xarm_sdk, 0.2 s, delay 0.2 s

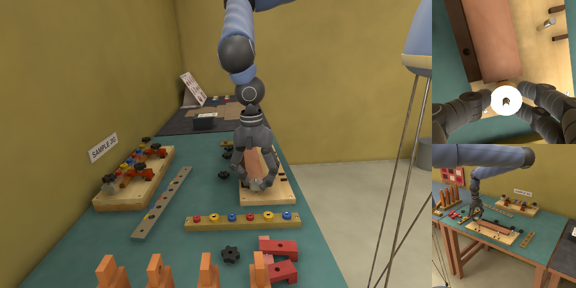R 549 -44 60, -2 -2 -100, -99 15 1, 28, tips 0 -25 176, 15 26 178, -15 25 178. Camera 511 585 426, 21 -91 -36, -98 -19 -9
arm.set_servo_cartesian([549.2, -44.3, 59.5, 179.3, -1.1, -98.9])
arm.set_gripper_position(158)
arm.move_thumb(0.0, -25.3, 176.4)
arm.move_index(15.2, 26.2, 178.5)
arm.move_middle(-15.2, 24.6, 177.7)

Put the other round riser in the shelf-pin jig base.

arm.set_servo_cartesian([549.0, -44.4, 49.2, 179.3, -1.1, -98.9])
arm.set_gripper_position(75)
arm.move_thumb(0.0, -12.9, 172.7)
arm.move_index(15.2, 15.4, 175.5)
arm.move_middle(-15.2, 16.1, 175.3)
